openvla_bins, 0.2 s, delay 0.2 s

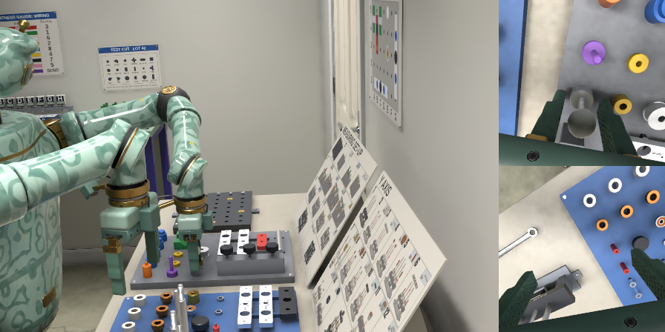R -185 173 1030, 5 96 27, 30 -28 91, 110. L -119 211 1382, 6 96 27, 2 -27 96, 38. Base. Camera 599, -6 -96 -27

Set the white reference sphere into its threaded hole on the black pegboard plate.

128 128 128 128 128 128 255 128 129 128 128 128 128 89 128 128 128
